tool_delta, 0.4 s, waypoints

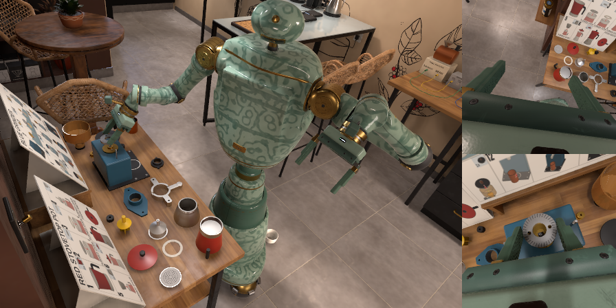R -371 813 1010, -55 78 -31, -51 -2 86, 57. L 301 541 610, -53 75 -40, -64 -4 77, 110. Base. Camera 1005, 9 63 77, 99 -14 0

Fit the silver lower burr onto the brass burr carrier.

R498500501500500500490 L500500499500500500500 B500500500
